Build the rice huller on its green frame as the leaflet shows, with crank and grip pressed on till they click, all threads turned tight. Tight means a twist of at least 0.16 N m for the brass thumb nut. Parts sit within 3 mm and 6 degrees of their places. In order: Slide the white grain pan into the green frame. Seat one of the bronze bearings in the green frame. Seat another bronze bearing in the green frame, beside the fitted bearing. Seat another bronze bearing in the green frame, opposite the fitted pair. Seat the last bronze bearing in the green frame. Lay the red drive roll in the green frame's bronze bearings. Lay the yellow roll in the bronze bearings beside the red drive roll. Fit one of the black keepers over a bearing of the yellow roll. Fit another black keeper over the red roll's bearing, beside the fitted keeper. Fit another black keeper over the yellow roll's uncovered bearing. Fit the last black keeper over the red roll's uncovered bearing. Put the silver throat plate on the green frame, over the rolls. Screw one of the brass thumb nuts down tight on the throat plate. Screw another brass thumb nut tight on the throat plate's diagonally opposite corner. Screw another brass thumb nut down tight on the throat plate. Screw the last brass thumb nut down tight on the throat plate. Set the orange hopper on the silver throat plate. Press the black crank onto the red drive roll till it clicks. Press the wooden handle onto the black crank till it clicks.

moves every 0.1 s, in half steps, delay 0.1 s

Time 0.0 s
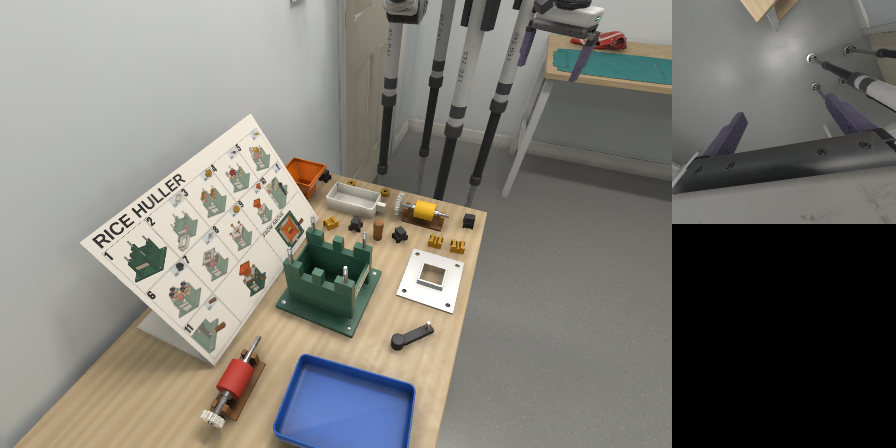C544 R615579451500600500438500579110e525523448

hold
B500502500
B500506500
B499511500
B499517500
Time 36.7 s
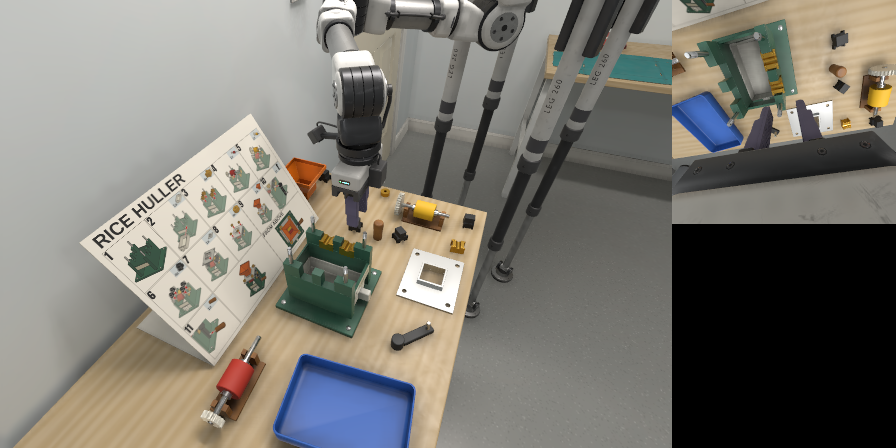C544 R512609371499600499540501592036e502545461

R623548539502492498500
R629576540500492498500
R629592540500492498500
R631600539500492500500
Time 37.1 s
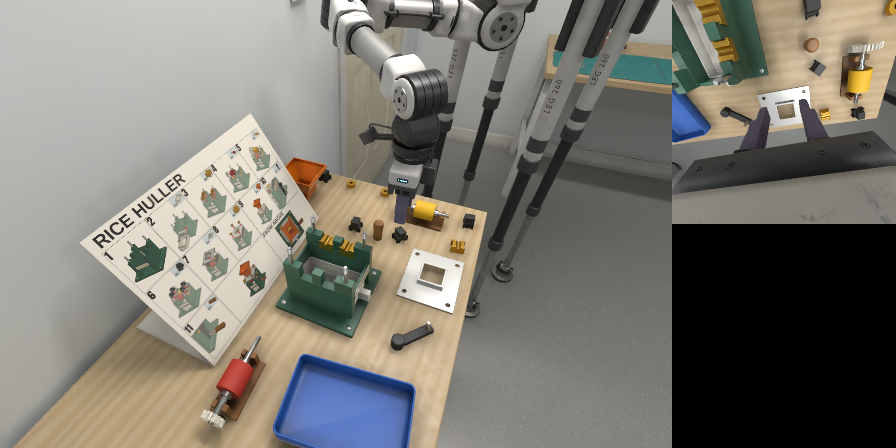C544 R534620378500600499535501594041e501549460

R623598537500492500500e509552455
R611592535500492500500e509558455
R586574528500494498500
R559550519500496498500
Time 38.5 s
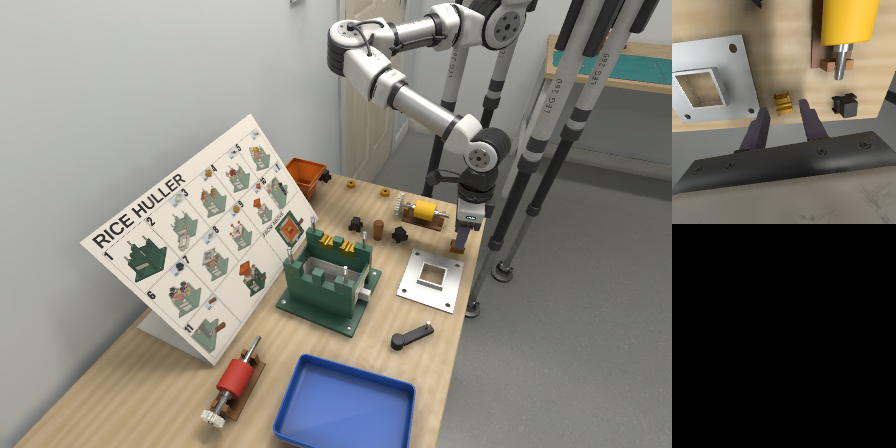C544 R565648387500600500529500596041e504563448

R500532498
R500524500
R500512500
hold
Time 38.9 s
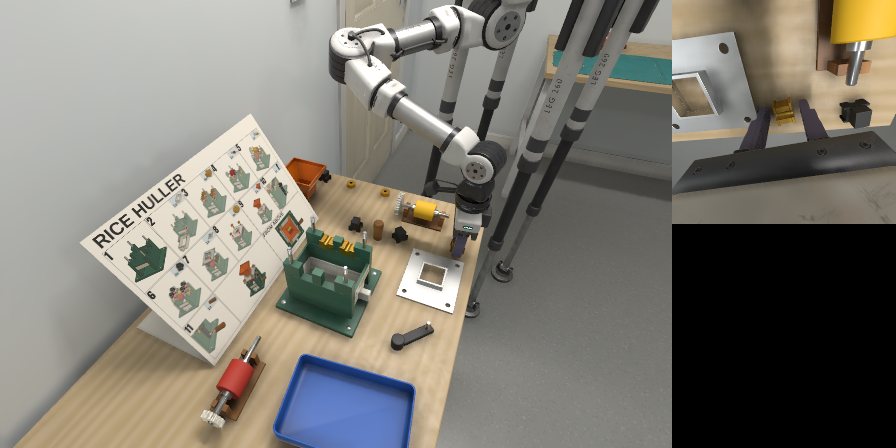C544 R565653387500600500530500595041e505566448

hold
R500500500500500500460
R500500500500500500460
R500502500500500500460
hold
R500500500500500500461
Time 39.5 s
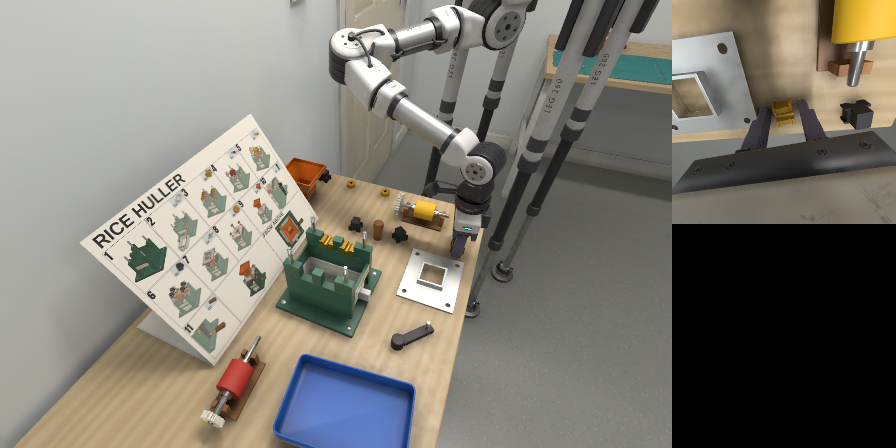C544 R565654387500600500530500595024e505566448

hold
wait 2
R500488500
R498472500
R484444501
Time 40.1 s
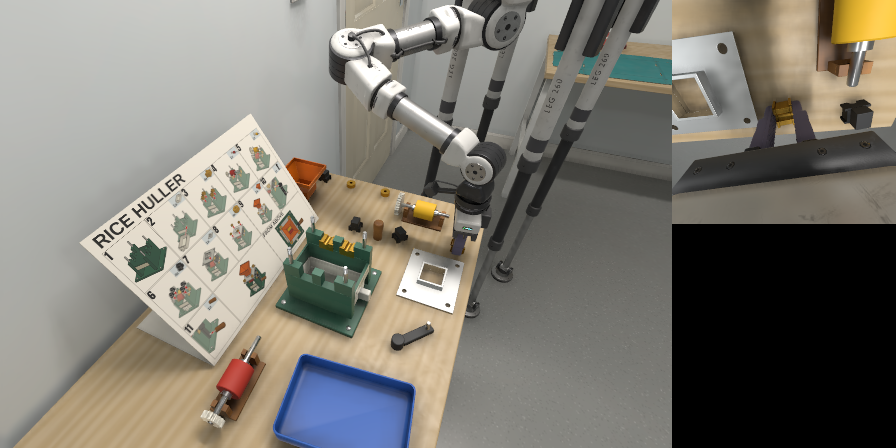C544 R564651387500600500530500596023e505565448

R461420501
R429404497500504500500
R402398492
R379396483502506500500
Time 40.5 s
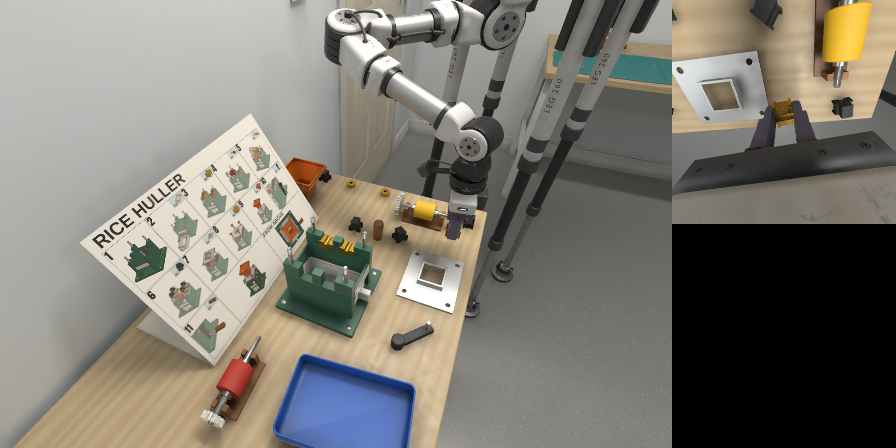C544 R551633386500600500531500595023e501553458

R371398474502506500500e494454552
R371402461500506500500
R375410452500506500500
R383432439500506502500
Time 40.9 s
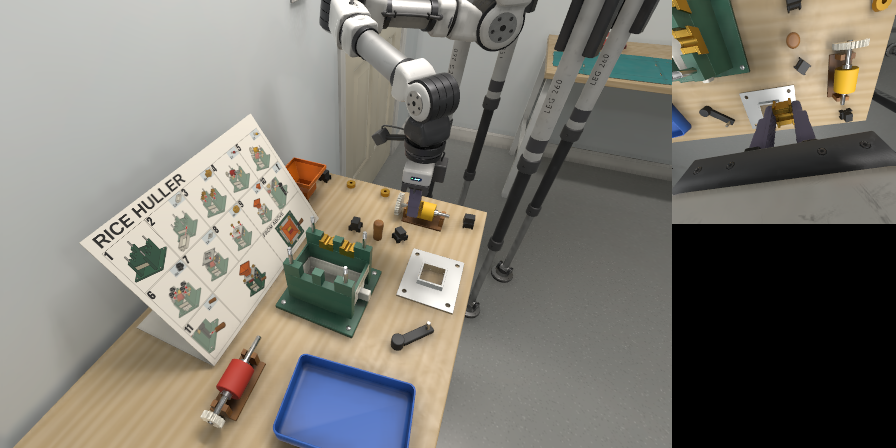C544 R525612379501600500535500594023e501544465

R389460428500506502500
R396496413500506502500
R402528404500506502500
R417558403500506502500
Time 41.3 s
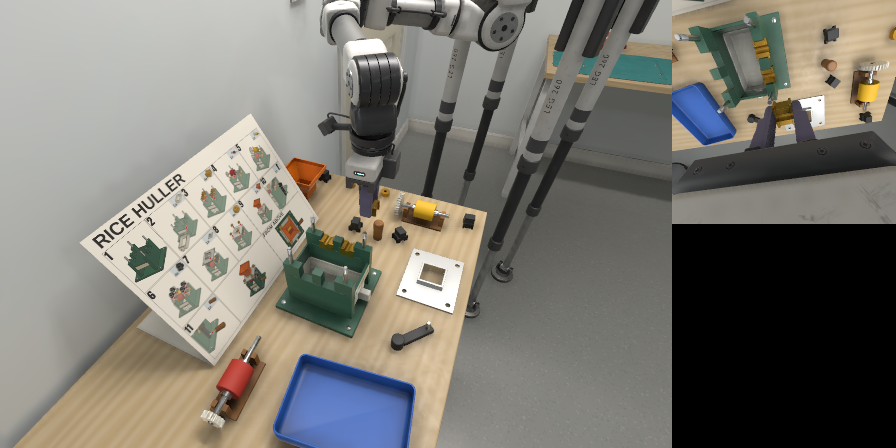C544 R503609363501600500539499592023e504546452

R431574410
R454566430500504502500
R472546454
R488524477
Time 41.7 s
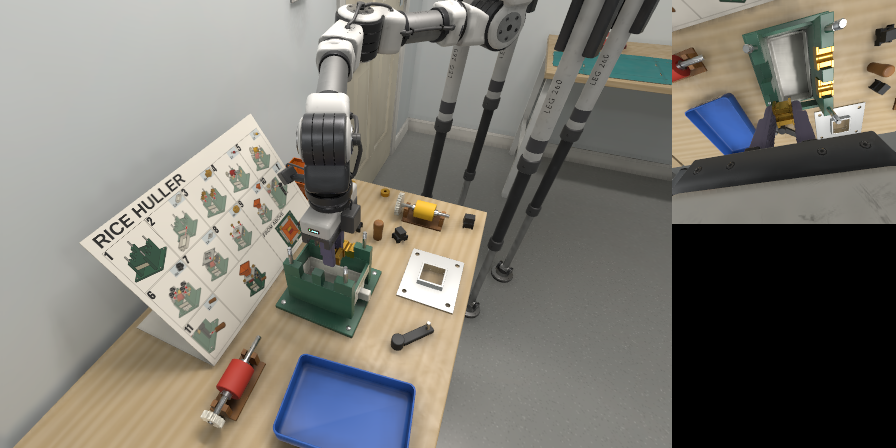C544 R492620349501600501542499591023e510555436

hold
hold
R500500500
hold
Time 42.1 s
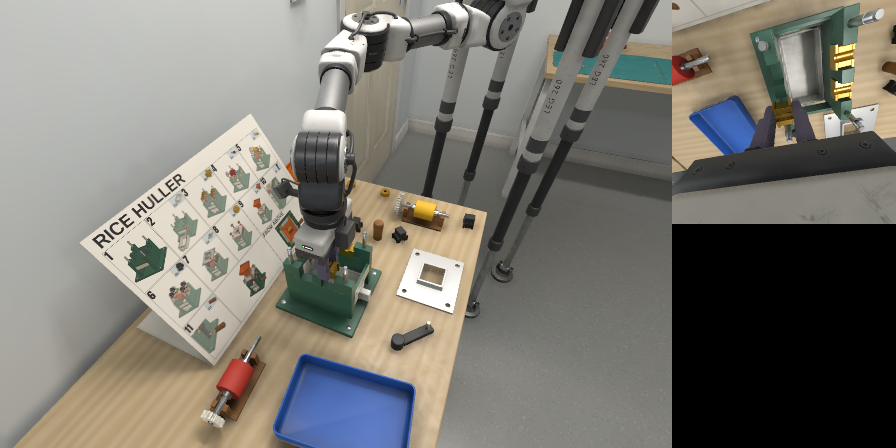C544 R491622347500600500542500591023e510556435

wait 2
R500502500
R500506498498500500500
R500512498
R500518500
R500524500
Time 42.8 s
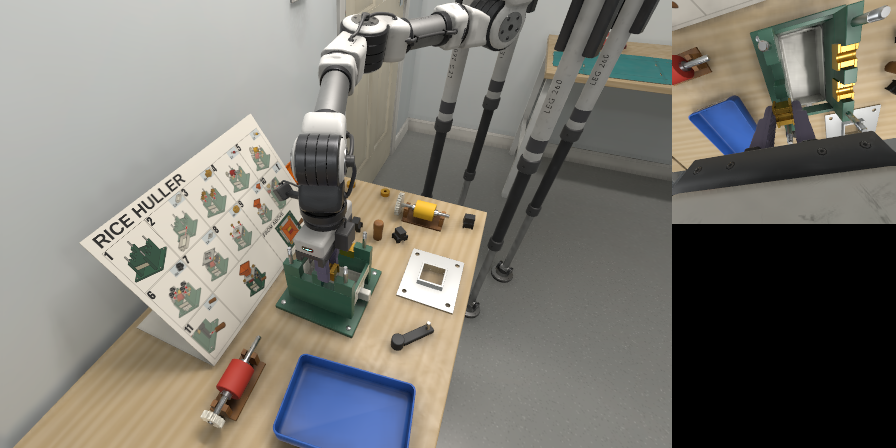C544 R491624347500600499542500591023e510557435

R500528500
R500528500
R500526500
R500520500
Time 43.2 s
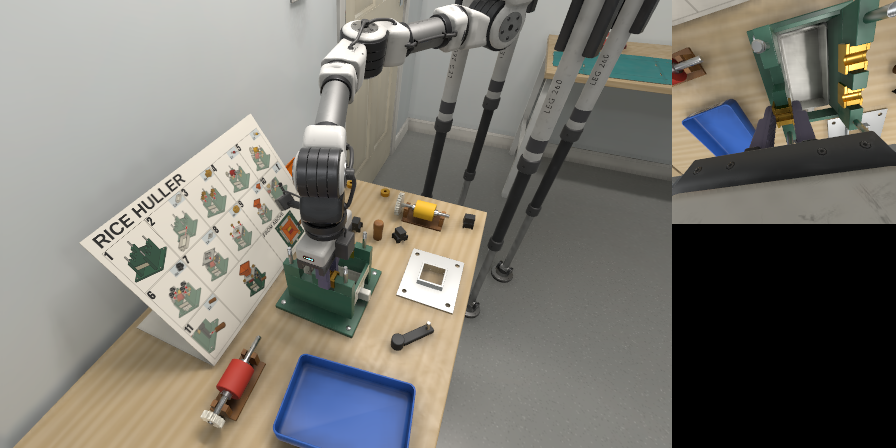C544 R491629347500600499542500591023e510560434

R500516500
hold
hold
hold
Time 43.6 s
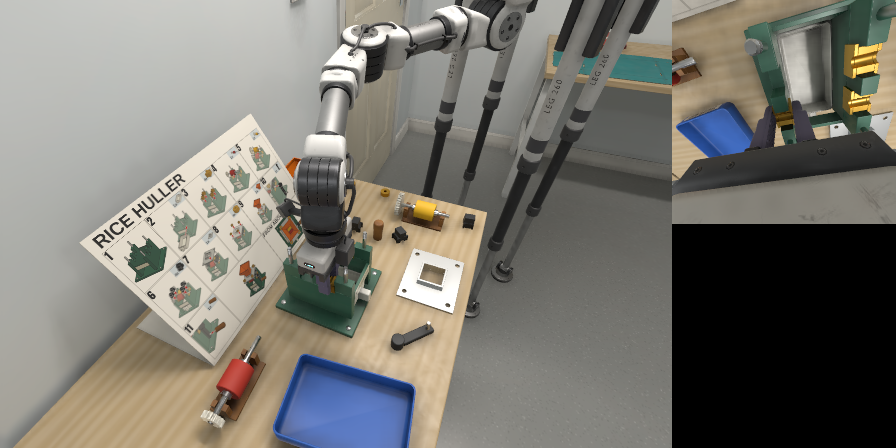C544 R491632347500600499542501591023e511561434

R500502500500500500510
hold
hold
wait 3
R500492500
